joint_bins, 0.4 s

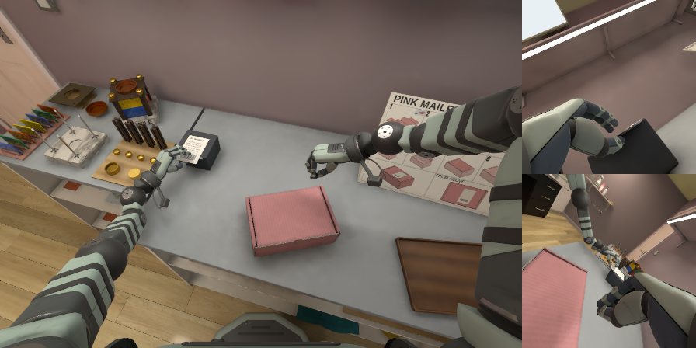R joints 124 18 -3 95 -46 -24 -67, 501 -140 182, -3 22 -97, 30 93 21, 0, tips 11 33 104, 18 40 105, 3 41 104, -11 42 102. L joints 43 25 104 20 -51 -49 -75, 642 247 82, 63 -63 -45, -48 14 -87, 15, tips 13 -25 105, 20 -53 106, 5 -53 106, -8 -34 56. Torso joints 766. Base. Head 0 54. Camera 128 0 709, 58 0 -82, 0 -100 0

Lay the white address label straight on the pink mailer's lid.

128 128 128 128 128 128 128 0 128 128 128 128 128 128 128 128 128 128 128 128 127 130 123 130 123 132 132 0 128 123 128 128 136 128 128 134 128 128 128 128 128 128 128 128 128 128
